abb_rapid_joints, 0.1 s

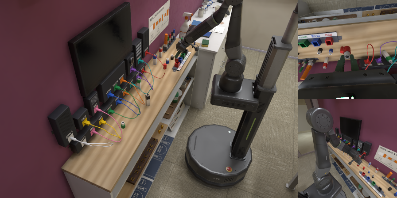R joints 8 20 117 -4 18 5, 453 -128 168, 42 -8 -90, 18 98 0, 17. Torso joints 523. Base. Camera 271 1387 1113, 19 -72 -67, -97 -25 0
MoveAbsJ [8.3,20.0,117.0,-3.6,17.8,5.3], vmax, fine, tool0;
g_MoveTo 17.4;
Set_torso [523.0];
Set_base [0.0,0.0,0.0];

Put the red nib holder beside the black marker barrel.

MoveAbsJ [-1.3,19.7,120.3,-18.2,16.1,28.2], vmax, fine, tool0;
g_MoveTo 14.7;
Set_base [0.0,0.2,0.0];
